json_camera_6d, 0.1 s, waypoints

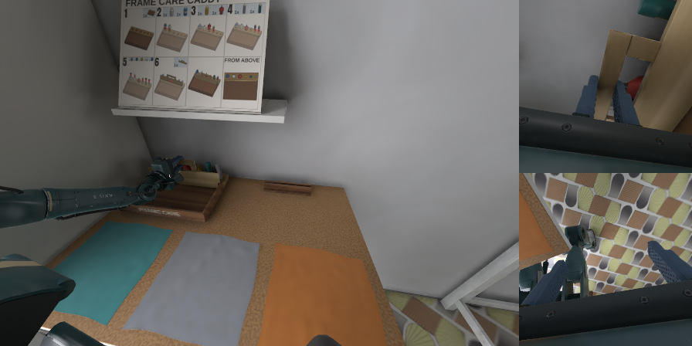R 405 238 176, -1 84 55, 95 18 -26, 110. L -326 -47 709, 17 -54 82, 0 84 55, 21. Base. Head 18 33. Camera 475, 0 -84 -55
{"right": {"position": [0.405, 0.238, 0.176], "rotation": [0.310, -0.517, 0.798, 0.951, 0.175, -0.256], "gripper": 0.110}, "left": {"position": [-0.326, -0.047, 0.709], "rotation": [0.985, 0.097, -0.144, -0.002, 0.836, 0.549], "gripper": 0.021}, "base": [0.000, 0.000, 0.000], "head": [0.314, 0.578]}

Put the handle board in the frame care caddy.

{"right": {"position": [0.404, 0.238, 0.176], "rotation": [0.310, -0.519, 0.796, 0.951, 0.170, -0.259], "gripper": 0.110}, "left": {"position": [-0.326, -0.043, 0.711], "rotation": [0.985, 0.099, -0.142, -0.005, 0.836, 0.548], "gripper": 0.000}, "base": [0.000, 0.000, 0.000], "head": [0.305, 0.584]}
